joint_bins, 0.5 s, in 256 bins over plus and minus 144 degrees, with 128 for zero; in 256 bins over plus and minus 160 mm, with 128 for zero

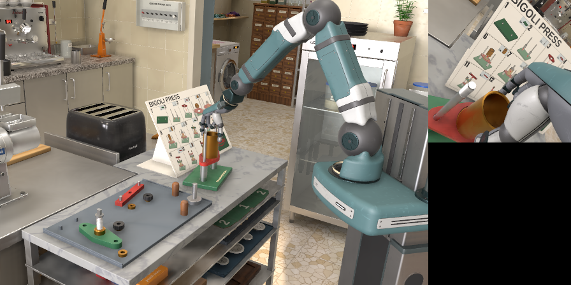R joints 60 23 114 6 0, 345 -468 169, 0 0 -100, 50 -87 0, 46, tips 15 5 124, 15 88 126, 6 43 74. Torso joints 708. Base. Camera 754 992 670, -26 -91 -33, -96 26 6

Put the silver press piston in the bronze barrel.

127 124 128 133 128 79 128 137 128 128 119 128 128 128 128 128 128 128 128
